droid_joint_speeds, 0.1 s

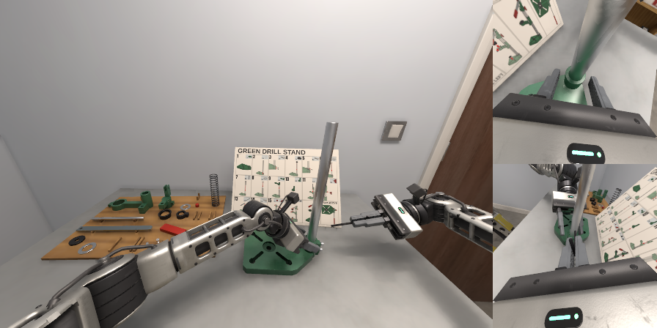R joints 57 65 -59 59 -27 89 -121, 481 -350 130, 13 96 -26, 91 -2 41, 4. L joints 65 -3 -73 67 -105 45 -19, 496 -223 58, 17 -77 -62, -98 -21 0, 55. Torso joints 355. Base. Head -5 21. Camera 133 -8 448, 93 -8 -36, -8 -100 0

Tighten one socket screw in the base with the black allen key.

[0.00, 0.00, 0.00, -0.01, 0.00, 0.00, 0.00, 1.00, -0.06, -0.16, -0.01, -0.29, 0.05, -0.09, -0.19, 0.50, 0.000, 0.000, 0.000, 0.00, 0.00, 0.00]
